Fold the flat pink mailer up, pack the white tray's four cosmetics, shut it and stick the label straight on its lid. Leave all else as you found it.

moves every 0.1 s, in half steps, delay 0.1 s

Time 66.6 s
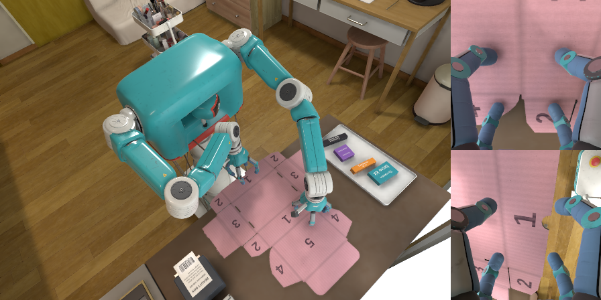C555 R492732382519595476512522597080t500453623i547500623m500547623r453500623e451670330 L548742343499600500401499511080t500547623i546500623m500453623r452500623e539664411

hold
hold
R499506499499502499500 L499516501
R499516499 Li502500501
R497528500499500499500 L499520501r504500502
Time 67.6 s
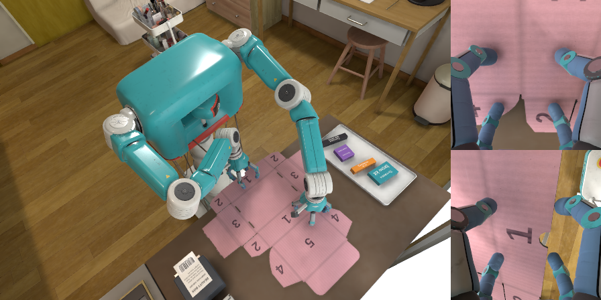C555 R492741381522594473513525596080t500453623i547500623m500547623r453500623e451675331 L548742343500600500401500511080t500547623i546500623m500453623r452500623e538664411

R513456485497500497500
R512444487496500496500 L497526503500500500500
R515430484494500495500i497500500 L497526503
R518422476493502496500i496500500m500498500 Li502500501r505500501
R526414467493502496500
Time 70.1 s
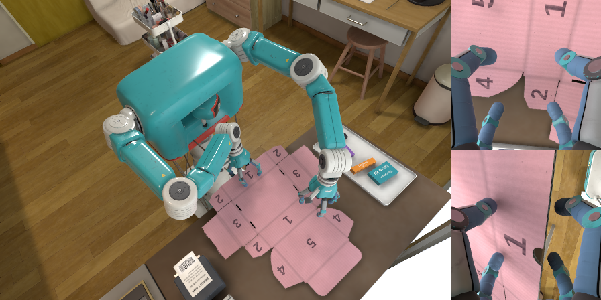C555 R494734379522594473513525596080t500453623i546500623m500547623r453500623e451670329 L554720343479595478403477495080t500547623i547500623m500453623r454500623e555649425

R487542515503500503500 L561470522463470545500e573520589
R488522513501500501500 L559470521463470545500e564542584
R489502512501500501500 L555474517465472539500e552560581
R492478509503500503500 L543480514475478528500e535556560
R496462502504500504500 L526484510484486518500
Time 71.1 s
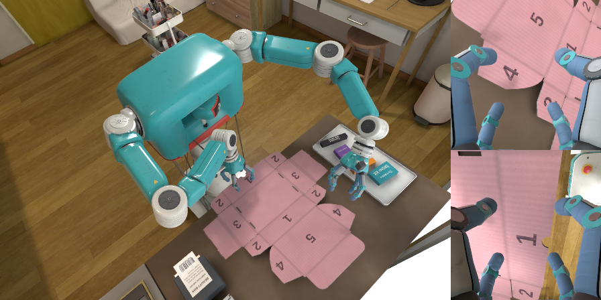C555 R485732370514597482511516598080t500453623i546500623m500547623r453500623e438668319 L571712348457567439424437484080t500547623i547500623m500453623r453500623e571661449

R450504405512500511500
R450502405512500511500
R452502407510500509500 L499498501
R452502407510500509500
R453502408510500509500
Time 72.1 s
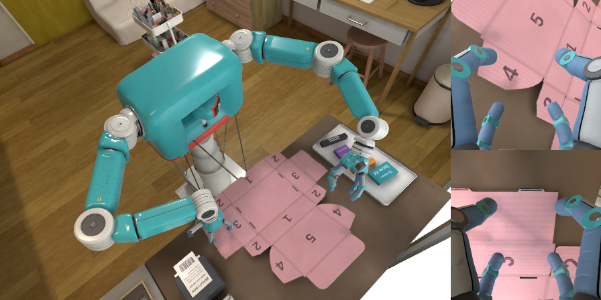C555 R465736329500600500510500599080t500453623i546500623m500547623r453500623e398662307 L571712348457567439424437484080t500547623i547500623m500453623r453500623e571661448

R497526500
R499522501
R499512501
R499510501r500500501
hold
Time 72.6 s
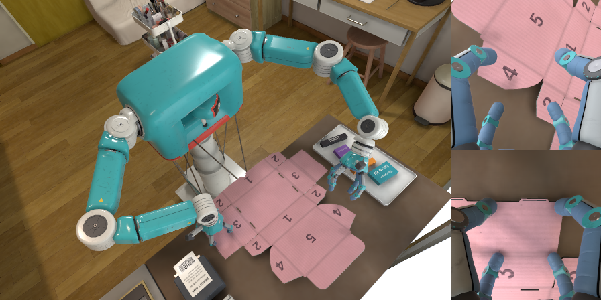C555 R464740328501600500510500599080t500453623i546500623m500547623r453500623e398665307 L571712348457567439424437484080t500547623i547500623m500453623r453500623e571661448

hold
Ri500500501
R496510502 L500500500
R496514502r499500501 L505508491502494504500
R496518502 L511522478505488507500
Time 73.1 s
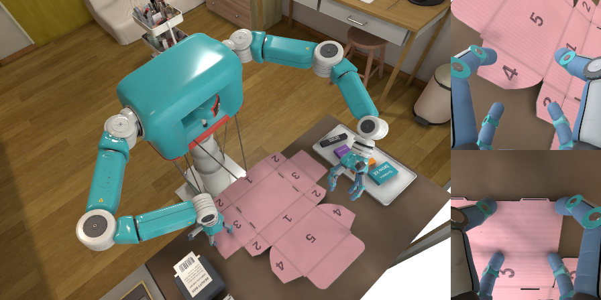C555 R465740328501600500510500599080t500453623i547500623m500547623r454500623e398665307 L571713347458567439425436483080t500547623i547500623m500453623r453500623e571662448

R496522502 L516542464508486509500e472544454
R496526502 L518560452506484511500
Rr498500501 L507560453506486508500
L493544456
L481524464500498500500
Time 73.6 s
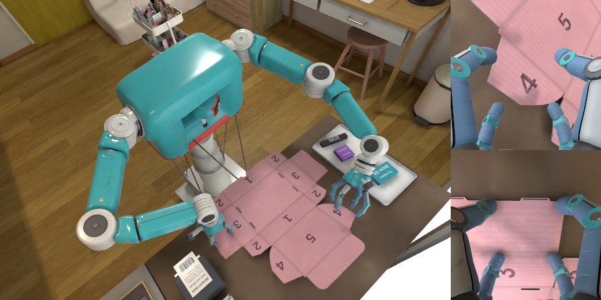C555 R465740328501600500510500599080t500453623i548500623m500547623r454500623e398665307 L573727337459567438433432471080t500547623i547500623m500453623r453500623e560674431

Rm500499501 L473508470
Rr497500502 L472494478497504497500
L468484485495510493500
Ri498500502r496500502 L469470502489524485500
Rm500499502 L470458516485538478500
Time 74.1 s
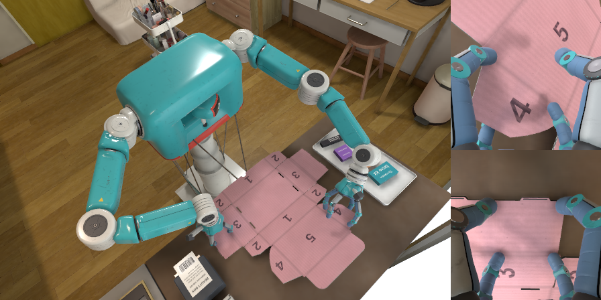C555 R465740328502600500510500599080t500453623i548500623m500547623r454500623e398665307 L565725333458567438426435480082t500547623i547500623m500452623r453500623e559673430

L469450529481548473500m500502500
L468448539477554472500e534468543
Rm500499501r495500501 L470446546474558472500m500503500
L467450549474558472500
L463454553476554473500m500503500
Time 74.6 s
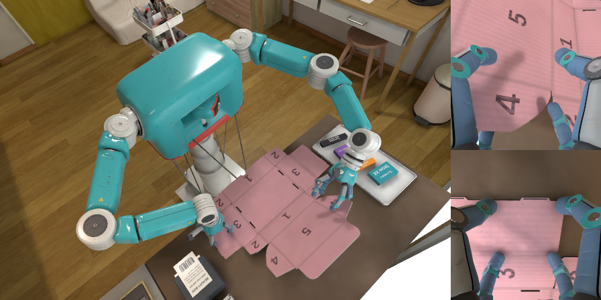C555 R465740328501600500510500599080t500453623i547500623m500547624r454500623e398665307 L557711343447566447415459533081t500547623i547500623m500452623r453500623e568665442

Ri498500501r494500501 L461460559476550476500
L454468564475544477500m500503500
L449478564476538479500m500504500e525484565
L444488566476534482500e521486564
Rr493500501 L443496564476532482500m500506501
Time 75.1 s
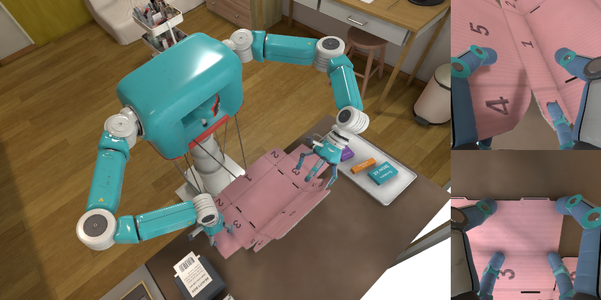C555 R465740328501600500510500600080t500453623i547500623m500547624r454500623e398665307 L545703361443567452430490571083t500547623i547500623m500450623r453500623e575661459

Ri497500501m500499500 L443508564475532480500m500507501
L446520561475532480500
Rr492500501 L450532560476532482500
L454540558476532479500m500505500
L459548555475534477500
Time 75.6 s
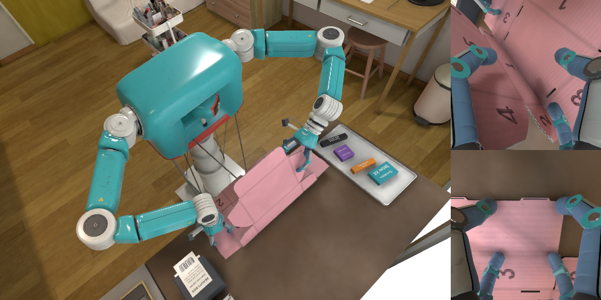C555 R465740328501600500510500600080t500453623i547500623m500547623r454500623e398665307 L532708376443567453451518585079t500547623i547500623m500454624r453500623e577663471

Ri497500500 L469554550473534479500e501524538
Rr491500500 L477558544473534479500
L485558535475532480500
L492550525481526483500m500502500
L495534514487518488500m500501500
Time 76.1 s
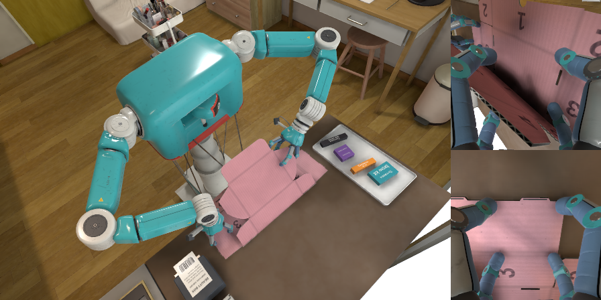C555 R465740328502600500510500600080t500453623i547500623m500547623r454500623e398665307 L525723389442567453484547587078t500547623i547500623m500456623r453500623e577671481

Rr491500501 L501506499497502497500
Ri496500501 L509478484512488508500m500501500
Rr490500501 L519448469524472518500
L527430457533462526500
L538426445536458529500m500500499
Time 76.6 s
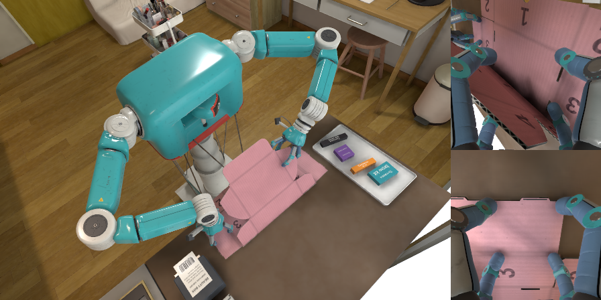C555 R465740328501600500510500600080t500453623i547500623m500547623r454500623e398665307 L529716384443567453469536588079t500547623i547500623m500454623r453500623e577668479

L547430435536458529500e500460449
Rr489500501 L555444429534460528500e497468444
Ri496500501m500499501 L562458424533460526500e492480437
Ri496500502 L571478424533462526500m500500501e489492431
Ri496500502 L579494426531462525500m500499501
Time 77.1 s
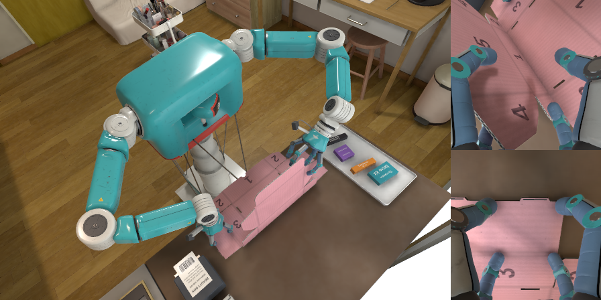C555 R465740328501600500510500600080t500453623i547500623m500547623r454500623e398665307 L542703367442567453436499577079t500547623i547500623m500454622r453500623e577662467

Rm500499502r489500501 L586506443528464522500
L590508462525468520500
L577510491518476513500
Rr489500501 L557504514510484506500
Rm500499501 L522496538
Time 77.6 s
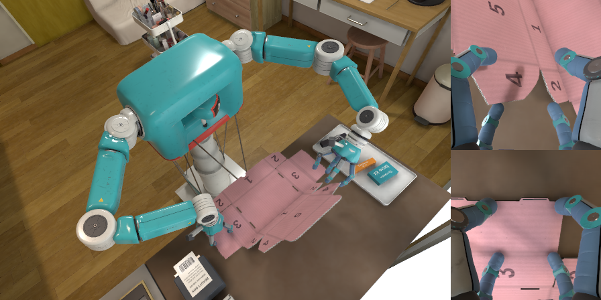C555 R465740328501600500510500600080t500453623i547500623m500547624r453500623e398665307 L564706359443567453421469552081t500547623i547500623m500453623r453500623e573663454

L486488552503500497500e516478563
L455492545508500491500e513464552
L432504528517494483500
L415522502530488478500
Rm500499500 L408532480537482474500
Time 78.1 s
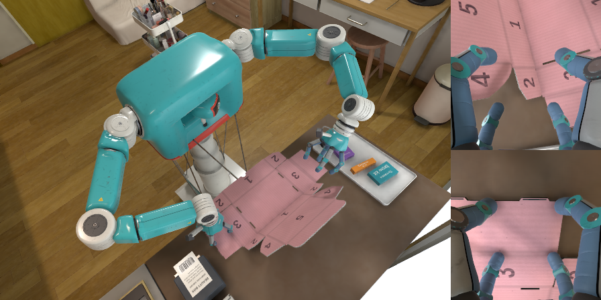C555 R465740328501600500510500600080t500453623i547500624m500547624r453500623e398665307 L554705369451576458416472547080t500547623i547500623m500453623r453500623e576657464

L409540467539480471500
Ri497500500r488500500 L414546467539478471500
L427560467537478471500e440472387
L443574468532480470500e431490391
L458582468528482471500e427512398
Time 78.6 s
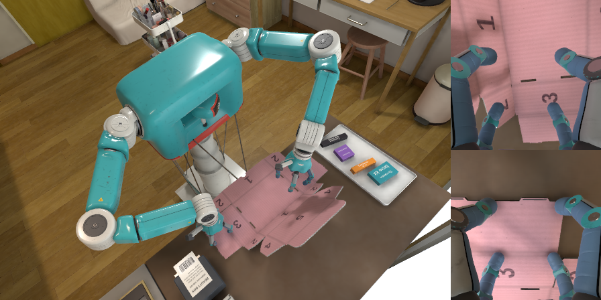C555 R465740328502600500510500600080t500453623i547500623m500547623r453500623e398665307 L530722361483597485403486520080t500547623i547500623m500453623r453500623e562645434

L471582472525484474500e428530409
L480564480519488479500
Ri497500501 L488542487512494487500
L495522493505498494500
L498506496
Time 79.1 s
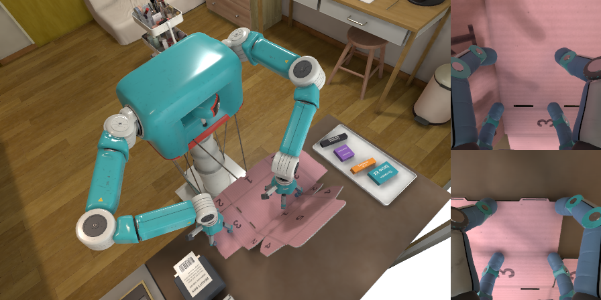C555 R465740328502600500510500600080t500453623i547500623m500547623r453500623e398665307 L525737357500600500401500511080t500547623i547500623m500453623r453500623e549651419

hold
L499498499500500500500
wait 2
Rr488500500 L500504497
Ri497500502 L500510497
R496524502 L499518499
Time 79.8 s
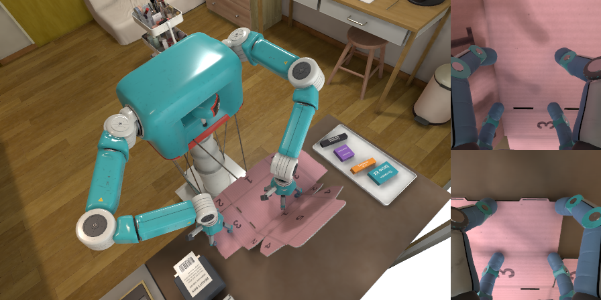C555 R465740328502600500510500600080t500453623i547500623m500547623r453500623e397665307 L525738357500600500401500510080t500547623i547500623m500453623r453500623e548652418

R496518502t500504500i494500501m500495501r498500501 L497524500
R497502500t500508500i492500501m500492501r506500501 L496526502
R500482500t500510499i485500498m500485498r515500499 L497526500500498500500
R509460490501500501500t500523494i467500490m500466490r536500490 L497524500
R524446476506500500500t500535485i453500474m500452474r550500474 L497528503
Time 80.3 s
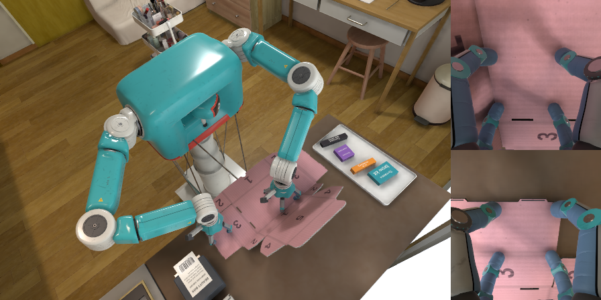C555 R465737328500600500510500599062t500462623i536500623m500537623r461500623e398663307 L524742356500600500401500510081t500547623i546500623m500453623r452500623e548655418

R543450455510500498500t500533485i459500476m500459476r543500475 Li501500501
R559458440513500498500t500486505i520500507m500520507r481500507e531484501 L497528503i502500501r502500501
R568462429514500496500t500475511i529500513m500528513r471500513
R569466428514500496500t500475510i529500512m500528512r471500512
R560484436511500497500t500490502m500515504 Lm500501500
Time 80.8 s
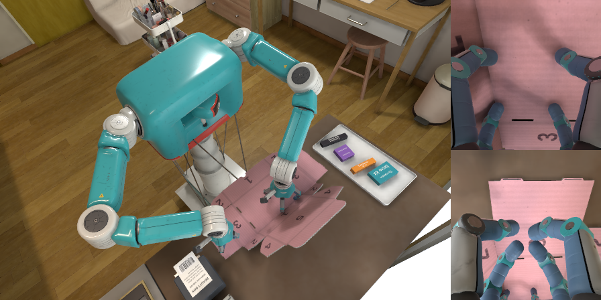C555 R478725314502599511510489599043t500470622i526500621m500526621r474500621e407660308 L524742356500600500401500510081t500547623i546500623m500453623r452500622e548655418

R548504449508500497500
R529530470507502498500t500499500 Li503500501r503500502
R518546489503502497500
R511546512501500496500i501500500
R506534529500500494500
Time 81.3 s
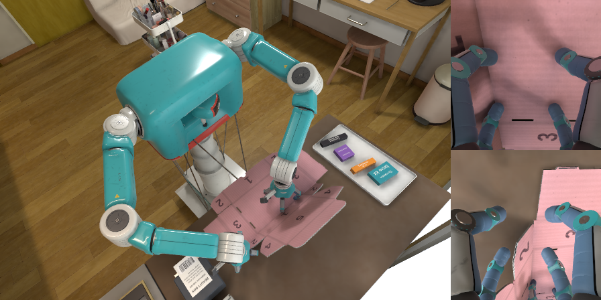C555 R488731306505598517510482598058t500464623i535500623m500536623r465500623e415667310 L524742356500600500401500510081t500547623i546500623m500453623r452500623e548655418

R497516543495500493500e480498496 Lr504500502
R490498547491500489500 Li504500502
R491484556492500491500 Lt500500501
R494480561494500495500
R508482560496500496500 Li505500501r505500501
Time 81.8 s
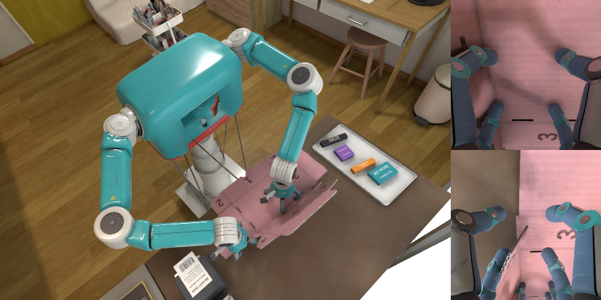C555 R487732317512598513509486599058t500464623i536500623m500536623r465500623e409665308 L524742356500600500401500510080t500547623i545500623m500454623r452500623e548655417

R522488557 Lm500499500
R536498553501500499500r498500500 Li506500501
R544508544503500497500
R551518530505500494500 Lr506500501
R553524512508498491500r498500500 Li507500501
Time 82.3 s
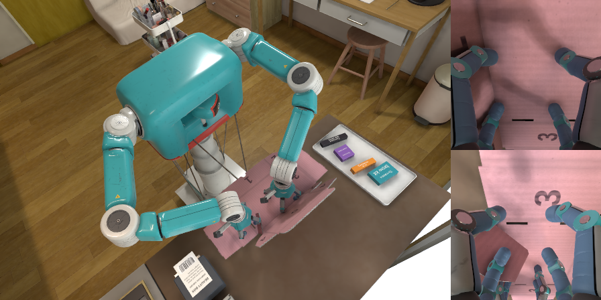C555 R493731333515598511509487599058t500464623i536500623m500536623r465500623e416666310 L524742356499600500401499510080t500547624i545500623m500453623r452500623e548655418

R547526501508498491500
R537522495507500493500
R521502492505500494500e509502502 Lt500500499
R508476491505500494500 Li508500500r507500501
R495444488505502494500
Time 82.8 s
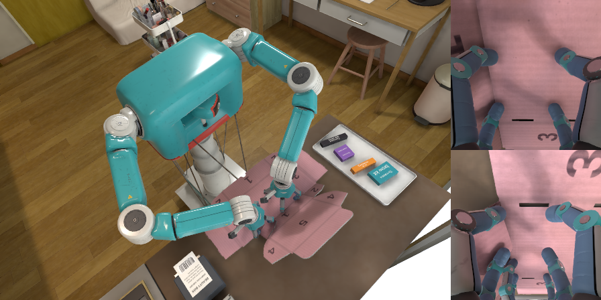C555 R504735334522596518507480598058t500464623i536500623m500536623r464500623e421670312 L524742356499600500401499510080t500547623i546500623m500453623r452500623e548655418

R482424490504500493500
R471426506498500493500 Li508500501
R462442531490500496500 Lt500500501r507500502
R455464559482502500500r501500500
R451480582479502500500r501500500
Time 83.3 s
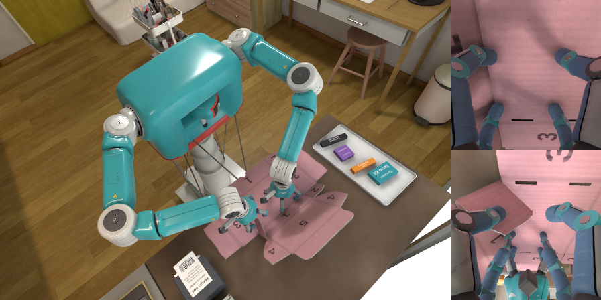C555 R497718337527595515506483598058t500464623i536500623m500536623r463500623e413660309 L524742356500600500401500510080t500547623i546500623m500453623r452500623e548655417

R450490592476502500500
R452494594474502499500e539478510
R463510593473502500500e566488519 Li509500501r508500501e496510496
R476526591473504503500
R494544585473506503500
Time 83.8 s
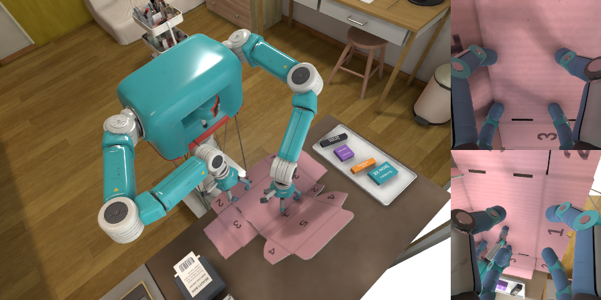C555 R484718362528596491508507599058t500464623i536500623m500536623r464500623e426657313 L524742356500600500401500510080t500547623i546500623m500453623r453500623e547655417

R502560579475506504500 L497530503
R508562560476506503500 Li509500501
R507560541482504500500
R504558520489502498500
R503552503493502496500
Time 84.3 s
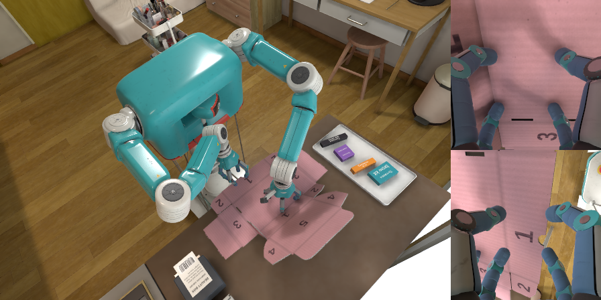C555 R485734379526592469513528595058t500464623i536500623m500536623r464500623e450668328 L524742356500600500401500510080t500547623i546500623m500453623r453500623e547655417

R507540493496500496500
R509528487497500497500 Li510500501
R510512485
R510496485
R509482484
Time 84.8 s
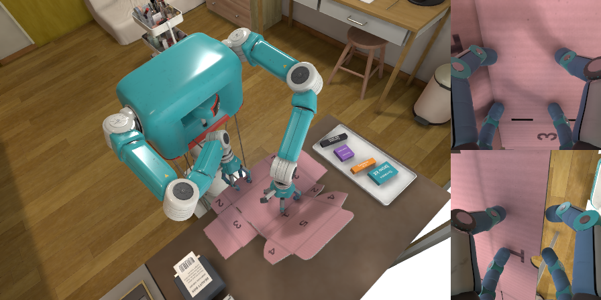C555 R486742377528590466514531594058t500464623i536500623m500536623r464500623e450672329 L524742356500600500401500510080t500547623i546500623m500453623r453500623e547655417

R505474486 Lr508500501
R503468487
R503466484500502500500
R506466478501508501500i496500499
R508466475501512501500i495500499
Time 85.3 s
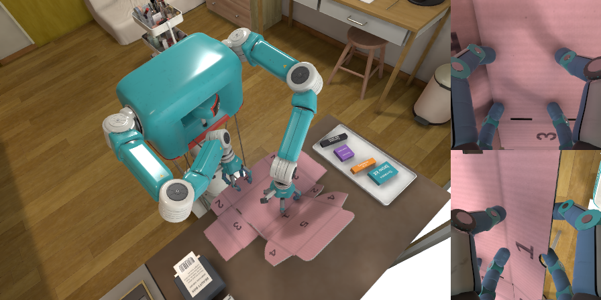C555 R488735373528590466516531594059t500464623i539500624m500537623r464500623e447666326 L524742356499600499400500509080t500547623i549500623m500453623r455500623e547655417

R510468471504516498500 Li506500501r505500502
R512472468508518497500i495500499m500497499 Lr503500502
R516476461512518492500i495500499m500495499 Li503500500
R520480456513516485500m500493499 Li501500500r500500502
R520488456513514482500i499500500m500491499
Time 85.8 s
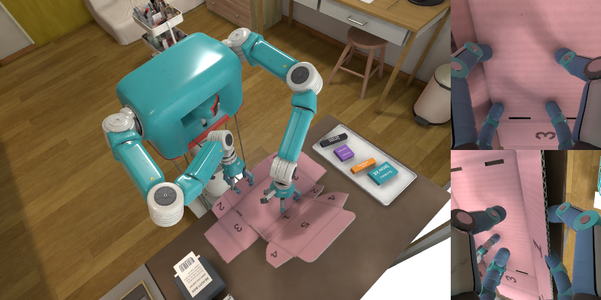C555 R490728366527591469530522593064t500464623i534500623m500542623r464500623e439663320 L524742356500600499400500508080t500547623i552500624m500453623r458500623e547655417

R520496459512510484500i502500501m500490499 Li499500500r498500502
R520502462509508484500m500489499 Li498500501
R519508463505506486500m500488498 Li497500501r497500503
R518510468505504488500m500487498 Li496500501r496500503
R514510475502502491500i501500500m500487498 Li495500501r495500503
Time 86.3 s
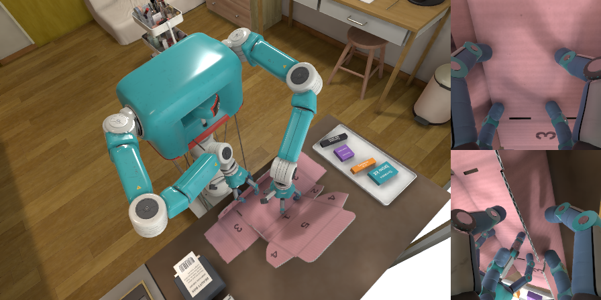C555 R495727357538589476538509592062t500464623i535500623m500540623r464500623e430665315 L524742356499600500400499509080t500547623i552500623m500453623r457500623e547655417

R510506482502500494500m500488498 Li494500500r494500502
R505504491503498497500 Lt500501500i493500500r493500502
R494496500503492500500m500491499 Li492500500
R481490510504486504500m500493499 Li492500500r492500502
R468486517507480507500m500495500 Li492500500r492500502
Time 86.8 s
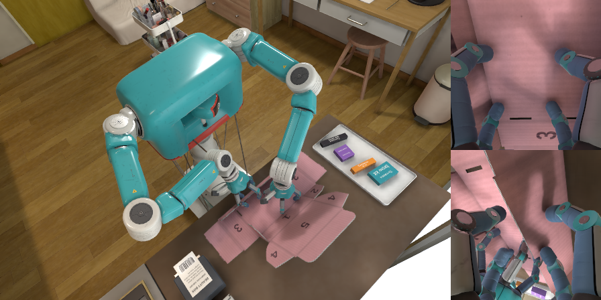C555 R496728356542589480533505594054t500464623i536500623m500531622r464500623e426665313 L524742356500600500400500509080t500547623i551500623m500453623r456500623e547655417

R456486520509476508500m500497500e467472486 Li491500500r491500501
R444484512506476511500m500499500e459468485
R435480498504480514500m500501500 Li491500501r490500502
R429474480504484517500m500502500 Lr490500502
R431472466502488518500m500505501 Li491500501r489500502
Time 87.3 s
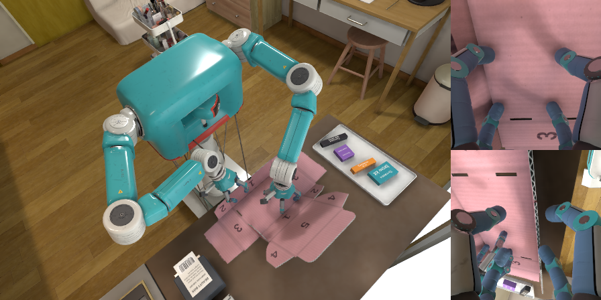C555 R481723358535593493514502599053t500464623i536500623m500530622r464500623e413656309 L524742355499600500400499510080t500547623i548500623m500453623r456500623e547655417

R446476468501492514500m500505501
R465482477501496511500 Li491500500r489500501
R482490487500498506500m500503500
Lr488500501
hold
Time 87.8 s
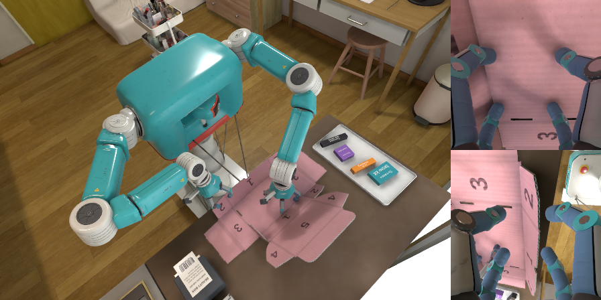C555 R470719352527596495508503600057t500464623i536500623m500535623r464500623e403651308 L524742355500600500400500510081t500547623i547500623m500453623r455500623e547655417

Lr488500501
Lr487500501
hold
R495500493502500504500 Lt500500499
R485502484502500510500 Lr486500501
R468508469505498518500
R452516455509498526500 Lt500500501i494500501
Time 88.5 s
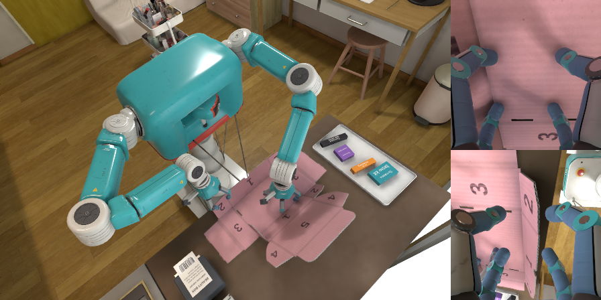C555 R467720350522597496508502600059t500464623i536500623m500536623r464500623e399650308 L524742355500600500400500510081t500547622i545500623m500453623r453500623e547655417

R450526453509498529500
R464538462507498522500 Li496500501
R484548475505500512500
R506552487503500503500 Li497500501
R524546492504500496500 Li498500501r489500502
